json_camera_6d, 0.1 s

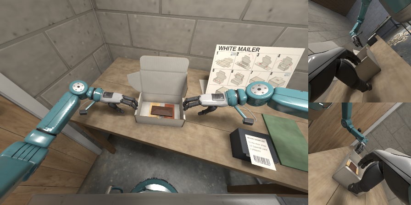R 177 36 496, -38 45 81, -91 -35 -23, 65, tips 15 7 124, 21 87 126, 4 87 125. L -129 34 551, 51 54 67, -86 29 42, 72, tips 15 -3 125, 21 -90 125, 4 -91 125. Base. Head 0 52. Camera 519, 0 -62 -78
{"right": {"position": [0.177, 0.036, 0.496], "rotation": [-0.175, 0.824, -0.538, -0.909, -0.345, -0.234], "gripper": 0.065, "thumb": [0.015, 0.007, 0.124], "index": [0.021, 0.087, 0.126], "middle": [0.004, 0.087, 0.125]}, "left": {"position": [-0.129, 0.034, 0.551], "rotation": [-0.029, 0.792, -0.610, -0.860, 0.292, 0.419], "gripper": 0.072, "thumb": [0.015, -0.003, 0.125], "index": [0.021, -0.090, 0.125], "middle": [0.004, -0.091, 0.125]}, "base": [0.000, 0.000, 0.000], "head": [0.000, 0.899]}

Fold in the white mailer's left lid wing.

{"right": {"position": [0.185, 0.044, 0.506], "rotation": [-0.196, 0.767, -0.611, -0.869, -0.425, -0.254], "gripper": 0.073, "thumb": [0.015, 0.003, 0.124], "index": [0.021, 0.090, 0.126], "middle": [0.004, 0.090, 0.125]}, "left": {"position": [-0.130, 0.042, 0.562], "rotation": [-0.024, 0.780, -0.625, -0.883, 0.277, 0.379], "gripper": 0.058, "thumb": [0.015, -0.004, 0.125], "index": [0.022, -0.090, 0.125], "middle": [0.003, -0.073, 0.124]}, "base": [0.000, 0.000, 0.000], "head": [0.002, 0.898]}
